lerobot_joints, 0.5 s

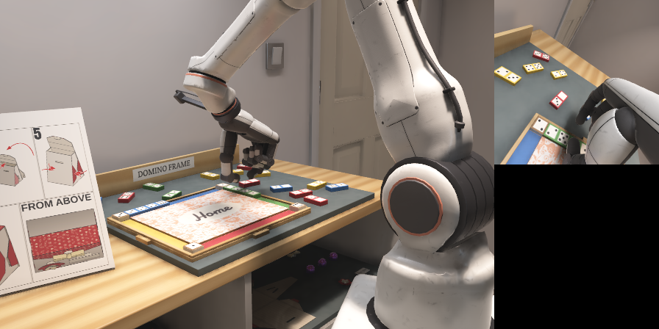R joints 27 18 105 -63 69 92, 502 -371 53, 5 -2 -100, -38 -93 0, 16, tips 24 39 155, 25 91 157, 9 63 92, -15 60 81, -31 58 74. Torso joints 449. Base. Camera 50 648 372, 39 -89 -24, -92 -40 -2
{"j1.pos": 26.9, "j2.pos": 18.5, "j3.pos": 104.6, "j4.pos": -63.4, "j5.pos": 69.4, "j6.pos": 91.5, "grip.pos": 12, "thumb_x.pos": 24.0, "thumb_y.pos": 39.2, "thumb_z.pos": 154.8, "index_x.pos": 24.7, "index_y.pos": 90.5, "index_z.pos": 157.2, "middle_x.pos": 9.0, "middle_y.pos": 62.6, "middle_z.pos": 91.8, "ring_x.pos": -14.5, "ring_y.pos": 59.6, "ring_z.pos": 81.1, "little_x.pos": -31.2, "little_y.pos": 58.1, "little_z.pos": 73.9, "t1.pos": 449.3, "forward.pos": 0.0, "left.pos": 0.0, "turn_left.pos": 0.0}

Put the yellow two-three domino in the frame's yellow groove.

{"j1.pos": 30.0, "j2.pos": 35.5, "j3.pos": 79.4, "j4.pos": -61.1, "j5.pos": 67.1, "j6.pos": 86.5, "grip.pos": 12, "thumb_x.pos": 24.2, "thumb_y.pos": 38.7, "thumb_z.pos": 154.8, "index_x.pos": 24.3, "index_y.pos": 93.4, "index_z.pos": 157.2, "middle_x.pos": 9.0, "middle_y.pos": 61.9, "middle_z.pos": 105.0, "ring_x.pos": -14.5, "ring_y.pos": 57.1, "ring_z.pos": 91.9, "little_x.pos": -30.4, "little_y.pos": 56.4, "little_z.pos": 81.7, "t1.pos": 449.3, "forward.pos": 0.0, "left.pos": 0.0, "turn_left.pos": 0.0}
